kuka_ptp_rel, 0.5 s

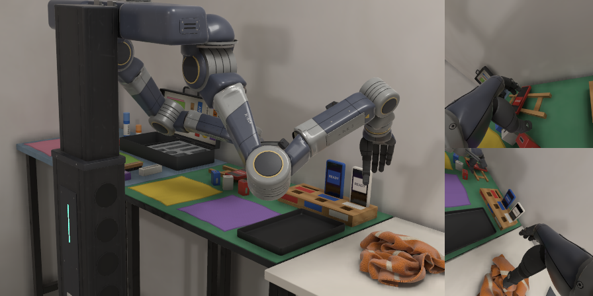R joints 94 53 -58 93 77 -92 -45, 388 -456 204, 0 0 -100, 86 50 0, 96, tips 15 -12 123, 21 106 124, 4 106 125, -13 107 122, -28 104 102. L joints 0 45 -83 74 -14 -109 106, 517 49 88, 33 30 -90, -70 -57 -44, 71, tips 16 -3 125, 23 -90 126, 6 -90 125, -10 -41 66, -22 -38 59. Torso joints 636. Base. Camera -834 -1268 628, 65 72 -25, 74 -67 2

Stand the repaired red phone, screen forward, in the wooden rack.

L: PTP_REL {A1 3.27, A2 -1.64, A3 9.42, A4 -1.91, A5 2.56, A6 -0.96, A7 8.86}
L: GRIP(71.6)
